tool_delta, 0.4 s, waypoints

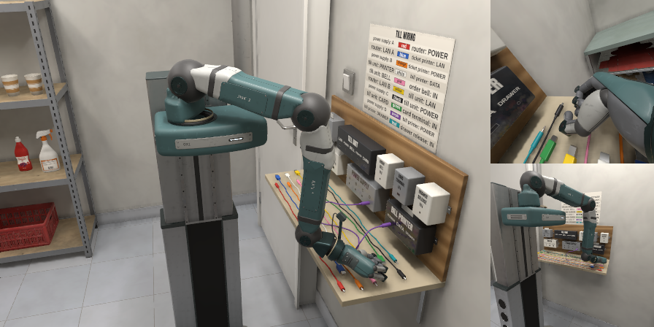R 370 751 912, 85 45 29, 28 8 -96, 0, tips 17 25 107, 19 36 73, 6 37 97. Base. Camera 1664, -1 41 91, 100 3 0

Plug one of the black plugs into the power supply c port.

R514505539503500498501t500499500i501504492m500501508
